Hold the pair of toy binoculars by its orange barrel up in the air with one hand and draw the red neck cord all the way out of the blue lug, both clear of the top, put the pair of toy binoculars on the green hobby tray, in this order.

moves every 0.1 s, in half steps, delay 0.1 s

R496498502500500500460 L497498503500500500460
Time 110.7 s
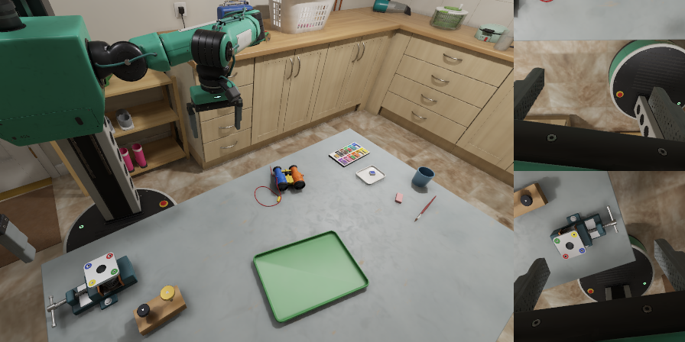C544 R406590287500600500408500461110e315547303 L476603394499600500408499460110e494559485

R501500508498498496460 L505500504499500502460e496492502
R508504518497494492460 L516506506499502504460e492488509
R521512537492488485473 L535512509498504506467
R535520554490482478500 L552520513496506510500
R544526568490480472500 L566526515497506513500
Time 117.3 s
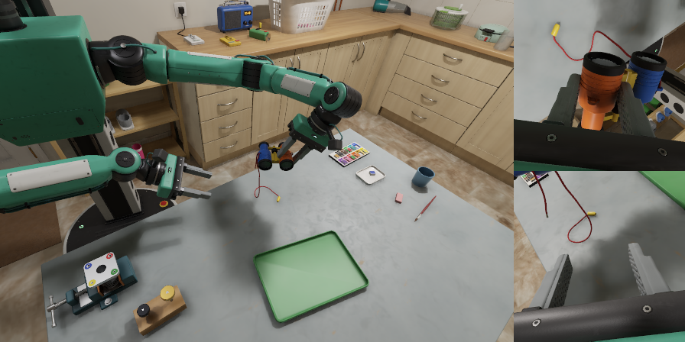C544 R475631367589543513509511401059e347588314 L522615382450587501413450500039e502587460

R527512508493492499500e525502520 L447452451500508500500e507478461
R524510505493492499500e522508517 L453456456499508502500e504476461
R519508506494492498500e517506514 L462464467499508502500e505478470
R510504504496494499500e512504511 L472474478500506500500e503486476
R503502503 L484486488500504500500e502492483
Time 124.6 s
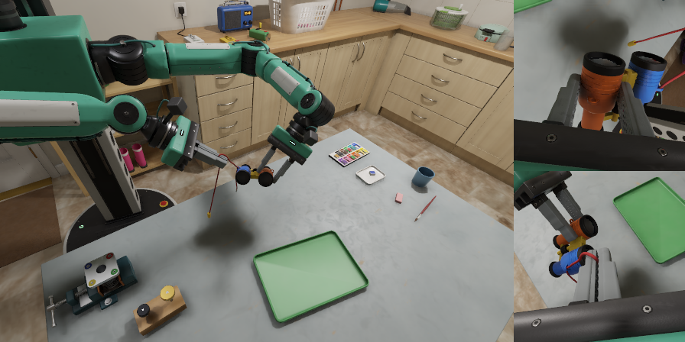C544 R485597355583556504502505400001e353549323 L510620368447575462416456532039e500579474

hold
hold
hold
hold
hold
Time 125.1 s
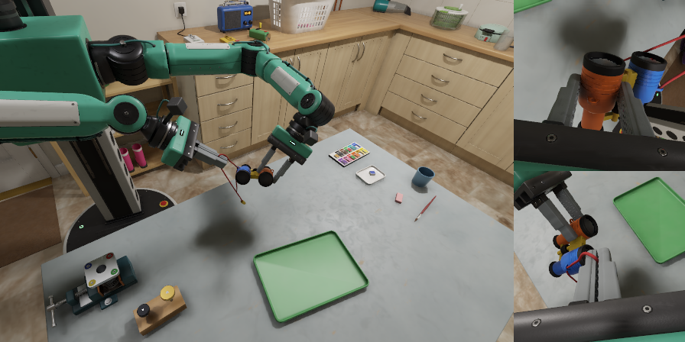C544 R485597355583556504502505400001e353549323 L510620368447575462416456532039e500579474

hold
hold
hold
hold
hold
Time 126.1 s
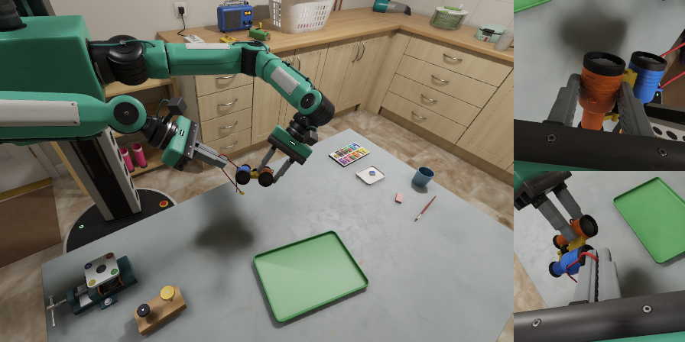C544 R485597355583556504502505400001e353549323 L510620368447575462416456532039e500579474

hold
hold
hold
hold
R492488493499502502500
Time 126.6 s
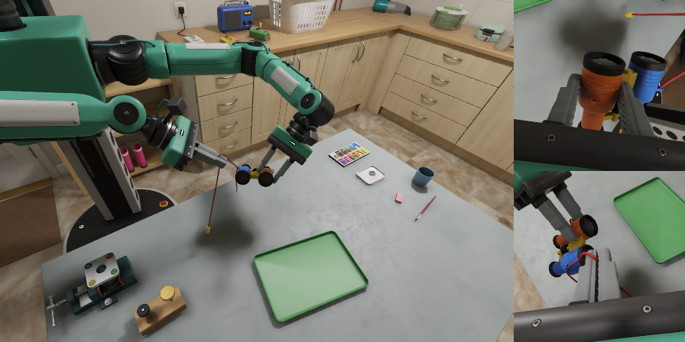C544 R485597355583556504502505400001e353549323 L510620368447575462416456532039e500579474

R489476482499504504500
R483458464499506507500
R477444451498508509500
R475434444499510510500
R476432442499510510500
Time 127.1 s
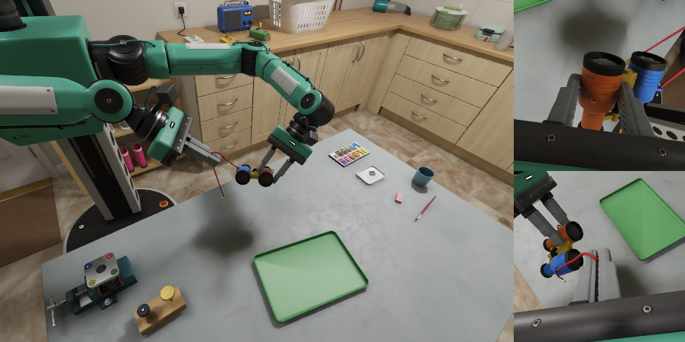C544 R481586345579562498495504400001e348542321 L510620368446575462416456532039e500579474

R475432441499510510500
R475432441499510510500
R475430441498512509500
R475432441496510510500
R477438448498510511500
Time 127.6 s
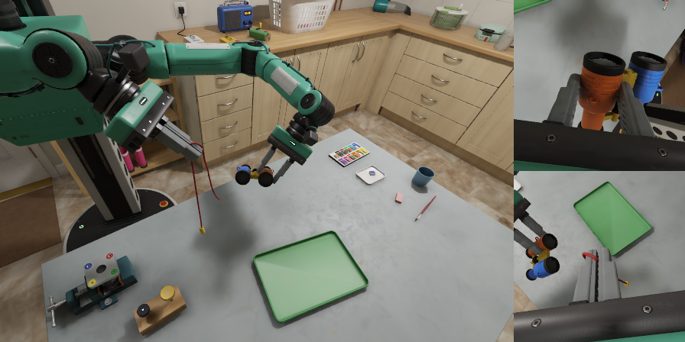C544 R475568328572569490485502401001e343536321 L510620368447575462416456532039e500579474

R478446455499510510500
R485462468499508507500
R490476481499506504500
R494488492
R496494499
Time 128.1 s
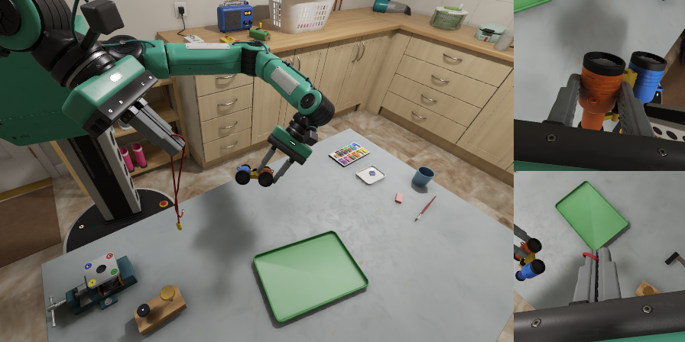C544 R472559321567573486479500402001e343532323 L510620368447575462416456532039e500579474

hold
hold
hold
hold
hold
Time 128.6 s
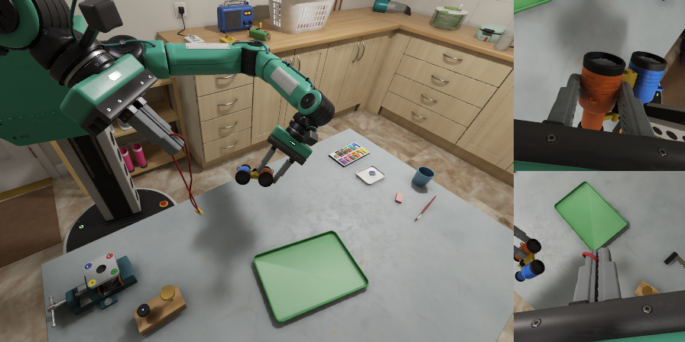C544 R472559321567573486479500402001e343532323 L510620368447575462416456532039e500579474

hold
hold
hold
hold
hold
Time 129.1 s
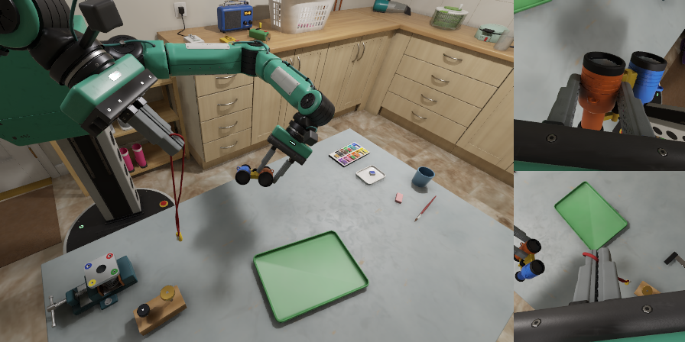C544 R472559321567573486479500402001e343532323 L510620368447575462416456532039e500579474

hold
hold
hold
hold
hold
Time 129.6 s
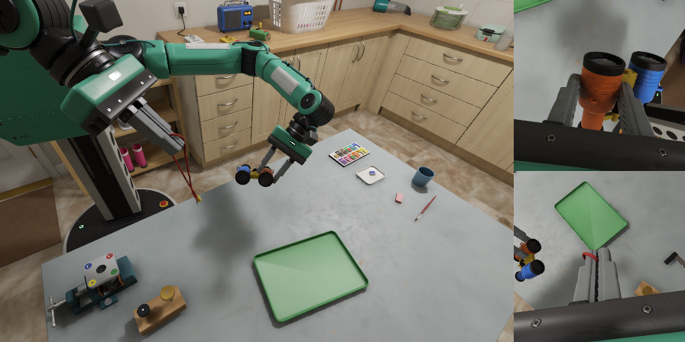C544 R472559321567573486479500402001e343532323 L510620368447575462416456532039e500579474

hold
hold
hold
hold
hold
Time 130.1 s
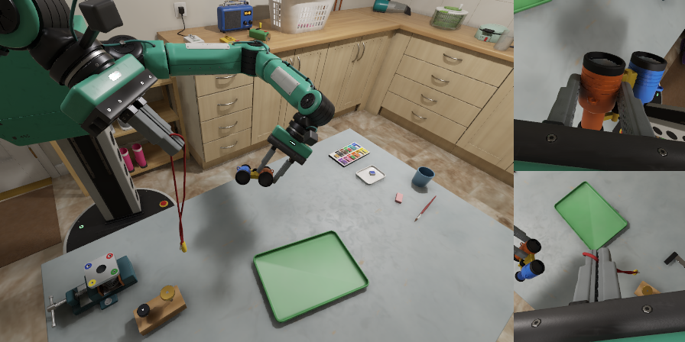C544 R472559321567573486479500402001e343532323 L510620368447575462416456532039e500579474

hold
hold
hold
hold
hold
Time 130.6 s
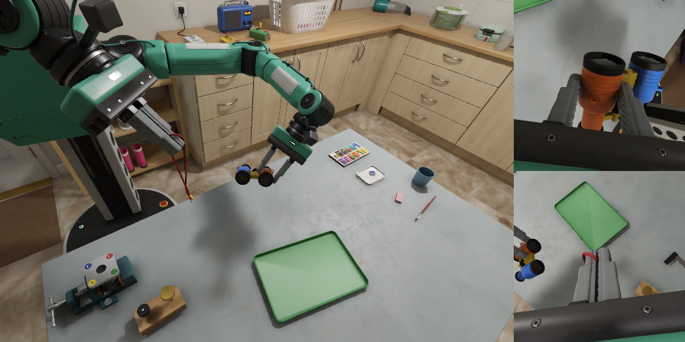C544 R472559321567573486479500402001e343532323 L510620368447575462416456532039e500579474

hold
hold
hold
hold
hold
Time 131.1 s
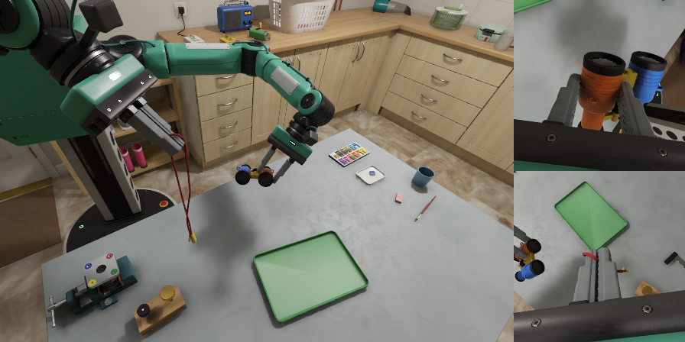C544 R472559321567573486479500402001e343532323 L510620368447575462416456532039e500579474

hold
hold
hold
hold
hold
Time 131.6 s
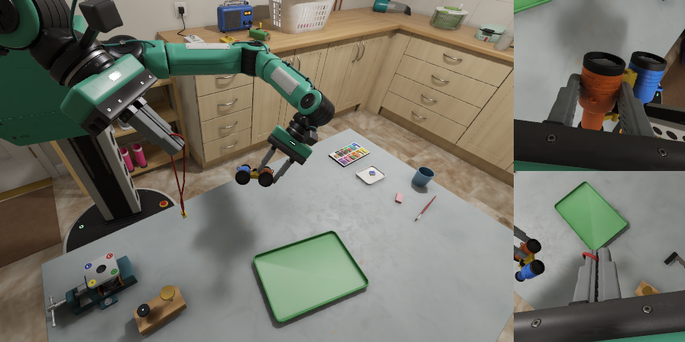C544 R472559321567573486479500402001e343532323 L510620368447575462416456532039e500579474

hold
hold
hold
hold
hold
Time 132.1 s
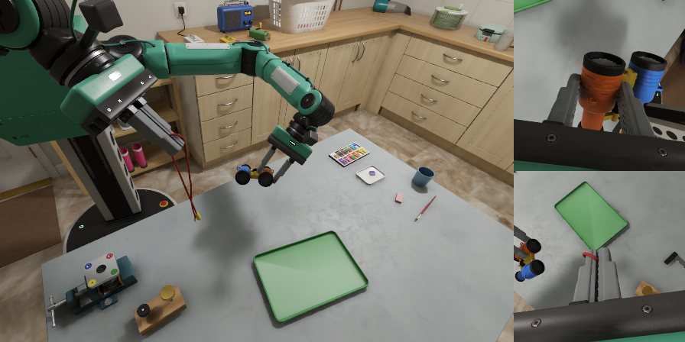C544 R472559321567573486479500402001e343532323 L510620368447575462416456532039e500579474

hold
hold
hold
hold
hold
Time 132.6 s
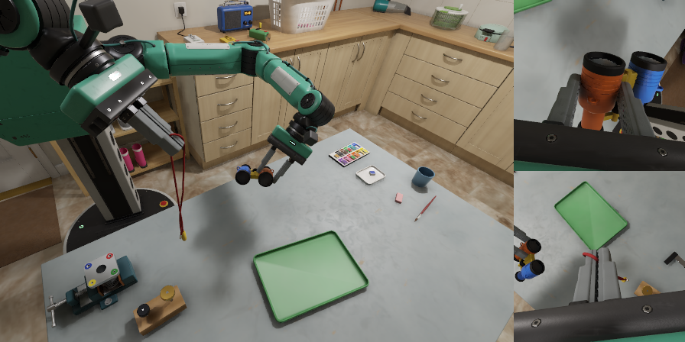C544 R472559321567573486479500402001e343532323 L510620368447575462416456532039e500579474

hold
hold
hold
hold
hold
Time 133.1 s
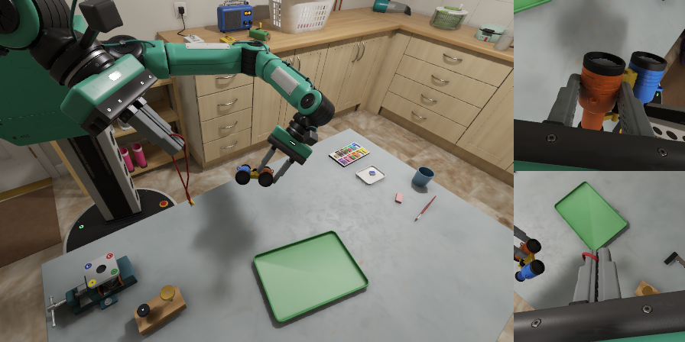C544 R472559321567573486479500402001e343532323 L510620368447575462416456532039e500579474

hold
hold
hold
R496500502 L497498500
R496512507500498500500 L501500493502494501500
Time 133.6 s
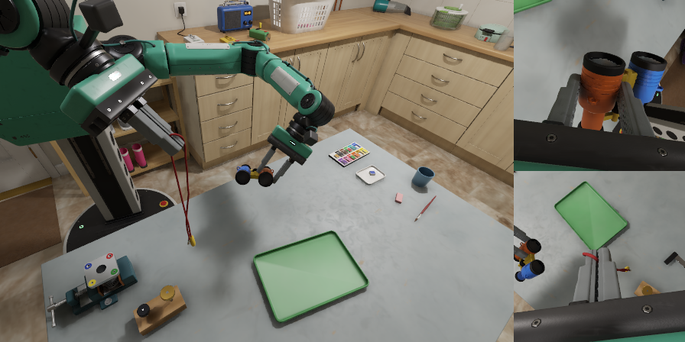C544 R472559321567573486479500402001e343532323 L510620368447575462416456532039e500579474

R498528514500498503500 L507502482505488504500
R502552525500496506500 L519506466509480505500
R502576537500492506500 L526510451512474505500
R501592541500492506500 L532514443514470505500
R500594543500492506500 L533514441516468506500
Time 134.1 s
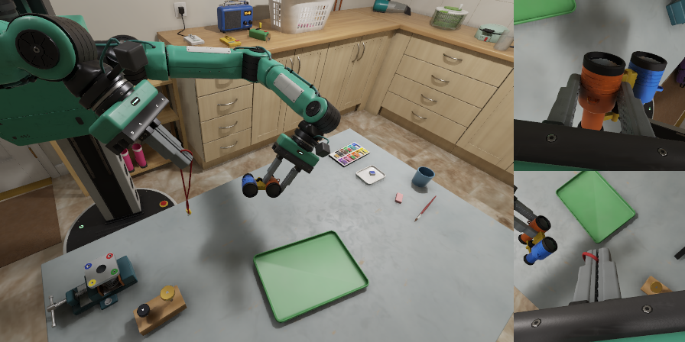C544 R473576328564576489484500401001e345538321 L517623358451577459414450511039e502584465

R497596543501492508500e523534501 L532512443513468506500
R494596540501492508500e523536501 L532512443513468506500
R488596535500492506500e517538496 L531512440514468505500
R482598530500492506500 L533514438514468505500
R476598521502492507500 L531514440514468505500e501506426
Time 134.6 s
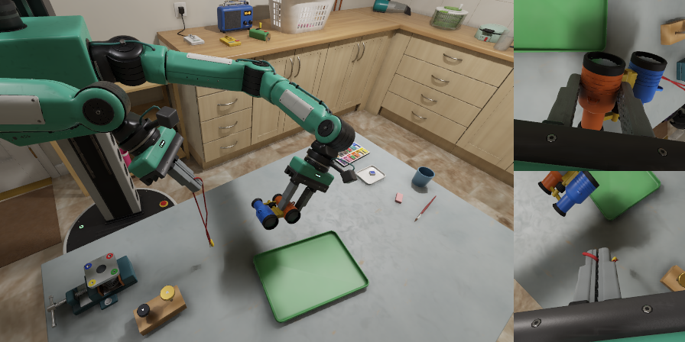C544 R472603337560580494491499400001e349546320 L526628342458580456419446479039e503588448

R472600520501492508500 L533514441515468508500e497504421
R470600519499492507500 L532518443513468506500e495508421
R470598519500492506500 L529524446514468505500e490508423
R470598519502492507500 L528532450514466505500e489510424
R471596518502492507500 L524540454514468505500e485510429
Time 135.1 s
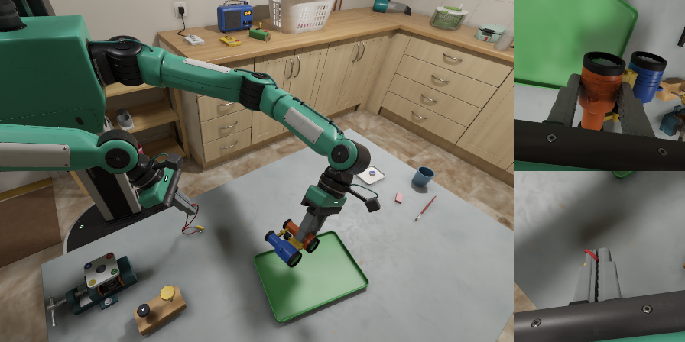C544 R465630342555584499499500400001e349557317 L535634326466583457433446449039e502589429

R473588516501492508500 L516546469513468506500e487512448
R477574514499492507500 L509544484513470506500
R481552513 L503534497510476504500
R486530509500498503500 L499520502507484501500
R492512503500498503500 L497508503504492501500
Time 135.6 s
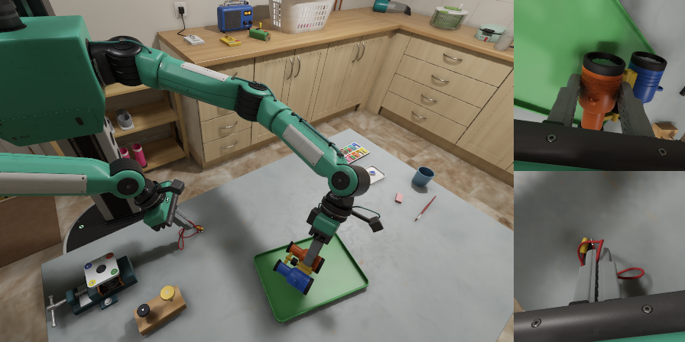C544 R460648345551586502504500400001e350565316 L538645322472586458450450430039e500592422

L496500502
hold
hold
hold
R499498502
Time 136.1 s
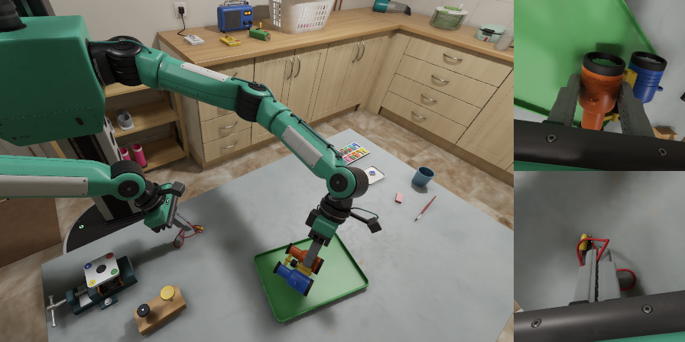C544 R460649345550587502505500400001e351567316 L538646322472587459451450428039e500592422

hold
hold
hold
hold
hold
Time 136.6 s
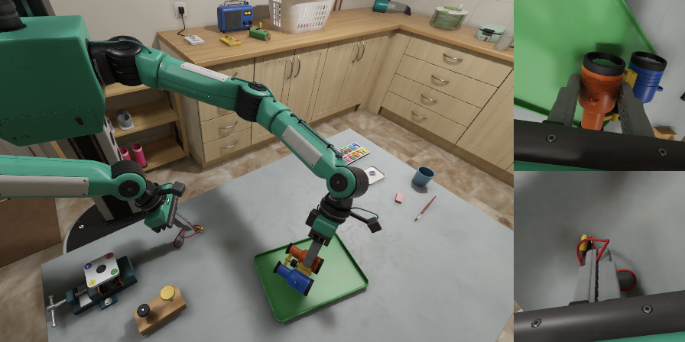C544 R460649345550587502505500400001e351567317 L538646322472587459451450428039e500592422

hold
hold
hold
hold
hold
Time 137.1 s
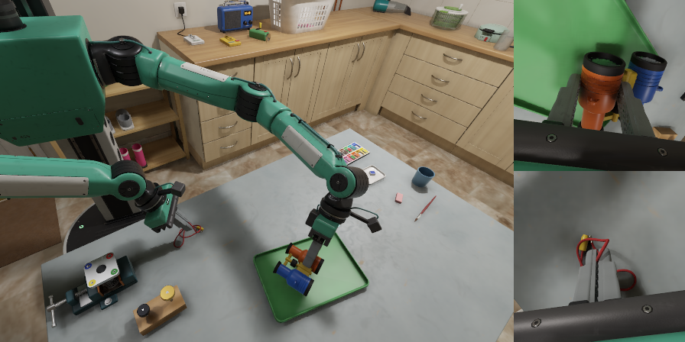C544 R460649345550587502505500400001e351567316 L538646322472587459451450428039e500592422

hold
hold
hold
hold
hold
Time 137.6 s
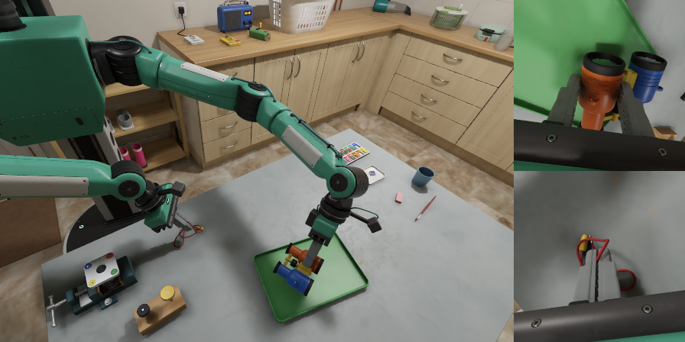C544 R460649345550587502505500400001e351567316 L538646322472587459451450428039e500592422

hold
hold
hold
hold
hold
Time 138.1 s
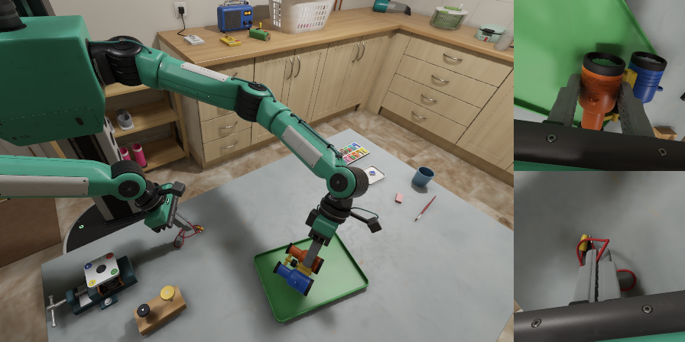C544 R460649345550587502505500400001e351567316 L538646322472587459451450428039e500592422

hold
R492510501 L497508503
R487522499 L497522503
R486530501 L499530502
R486528501 L497530500
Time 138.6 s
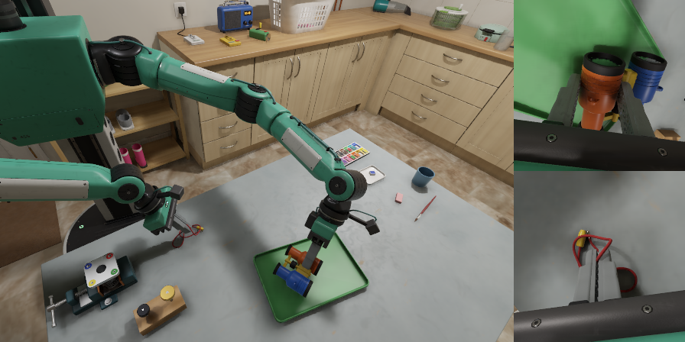C544 R459653345550587502505500400001e350569316 L538650322472587459451450428039e499594421

R487522502 L496522502
R492512501 L497510503
R496504502 L497502503
hold
hold
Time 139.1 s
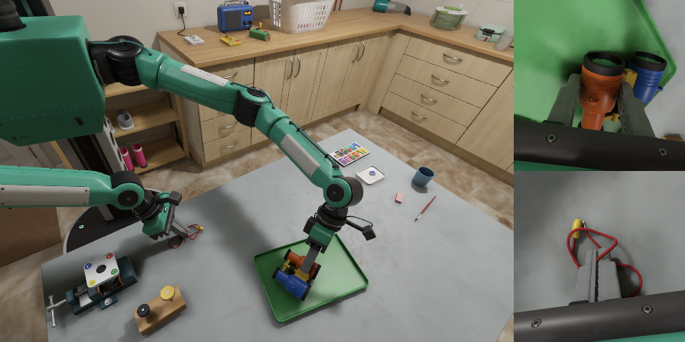C544 R457657345550587502505500400001e350570316 L538654322472587459451450428039e499596421

hold
hold
R496498502500500500527 L497496500500500500510
L499496502500500500505
hold
